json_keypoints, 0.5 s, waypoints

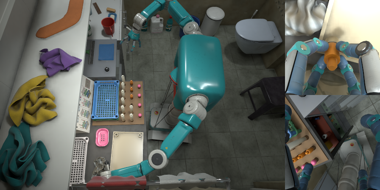R 456 -268 228, 32 21 -92, -90 -22 -37, 126, tips 0 -75 122, 58 0 123, 0 77 121, -58 0 123. L 468 643 45, 1 -1 -100, -39 -92 1, 19, tips 0 16 123, 17 0 123, 0 -17 122, -16 0 123. Base. Camera 297 636 1316, 3 -42 -91, -100 -9 1
{"right": {"points": [417.0, -294.1, 338.7, 521.7, -252.6, 254.7, 389.5, -284.4, 201.2], "thumb": [0.0, -75.1, 121.8], "index": [58.0, 0.0, 123.4], "middle": [0.0, 77.1, 121.1], "ring": [-57.6, 0.0, 123.1]}, "left": {"points": [466.9, 644.0, 165.1, 460.0, 624.6, 45.3, 475.2, 660.9, 45.0], "thumb": [0.0, 16.1, 123.1], "index": [17.0, 0.0, 123.0], "middle": [0.0, -16.6, 122.5], "ring": [-15.9, 0.0, 122.6]}, "base": [0.0, 0.0, 0.000]}

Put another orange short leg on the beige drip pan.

{"right": {"points": [416.8, -294.0, 338.7, 521.5, -252.5, 254.7, 389.3, -284.3, 201.3], "thumb": [0.0, -75.2, 121.7], "index": [57.4, 0.0, 123.0], "middle": [0.0, 77.2, 121.0], "ring": [-57.4, 0.0, 123.5]}, "left": {"points": [466.7, 644.7, 165.9, 454.1, 611.6, 46.2, 480.9, 675.4, 45.7], "thumb": [0.0, 31.5, 123.0], "index": [30.8, 0.0, 123.0], "middle": [0.0, -30.6, 122.4], "ring": [-31.1, 0.0, 123.0]}}
